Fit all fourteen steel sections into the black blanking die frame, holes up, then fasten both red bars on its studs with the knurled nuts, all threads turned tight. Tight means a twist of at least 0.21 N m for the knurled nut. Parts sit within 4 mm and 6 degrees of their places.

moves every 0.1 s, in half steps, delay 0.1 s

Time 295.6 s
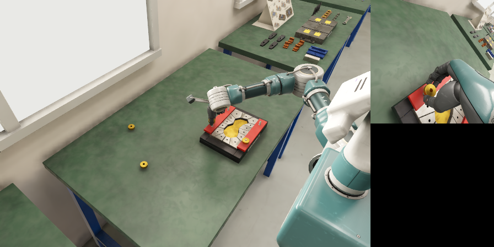C543 R534688456500600500513500599021t515527624i523562625m505564625r490543556l478542551e612627442

R502502502
R500502504
R498504502
R496504498
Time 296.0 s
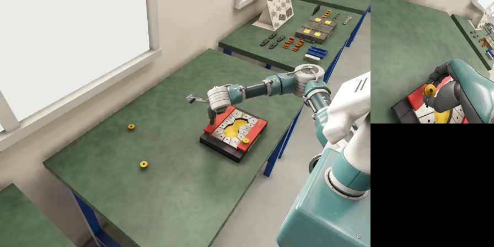C543 R534688457500600500513500599021t515526624i523562625m505563625r490543556l478542551e612627442

R498506494
R502508494e500496500
R502508494
hold
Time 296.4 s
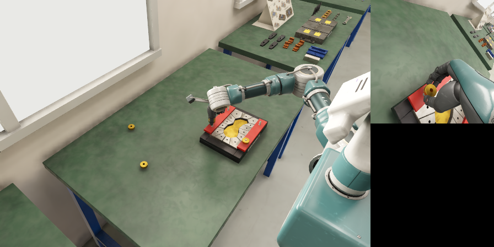C543 R534688457500600500514500599021t514527624i523562625m505564625r490543556l478542551e612627442

hold
hold
R502506494
R502502494
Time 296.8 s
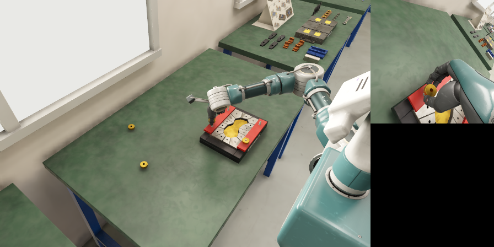C543 R534688457500600500514500599021t514527624i523562625m505564625r490543556l478542551e612627442

R502496496
R502490496
R500486496
R500486496
